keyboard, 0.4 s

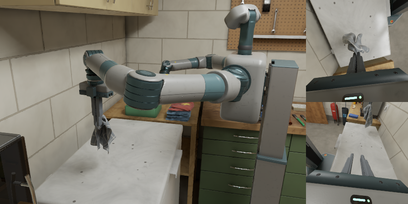R 30 448 1548, -25 58 -77, -96 -2 29, 28. L -224 398 968, -1 100 0, 94 1 -35, 3. Base. Camera 665, 0 30 95, 100 -1 0

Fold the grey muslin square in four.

R> d11 s21 k5 e6 j2 L> d38 r16 w35 x3
